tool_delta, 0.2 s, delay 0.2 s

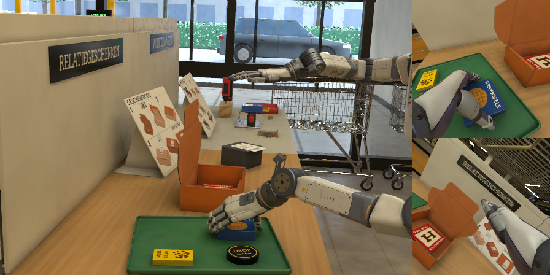R 166 244 1697, -47 88 -5, -87 -48 -10, 29, tips 56 104 74, 27 144 97, 4 153 102, -18 145 98, -40 123 85. L 94 511 1287, -5 86 51, 100 7 -2, 96, tips 15 14 123, 21 -109 123, 4 -108 124, -12 -108 121, -28 -106 101. Base. Camera 538, 1 22 98, 100 -3 0

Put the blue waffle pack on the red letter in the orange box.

R500500500500500500501t500501500i500500500m500500500r500500500l500500500 L499501502501500500499t500492502i500508502m500509501r500509501l500500501 B500500500
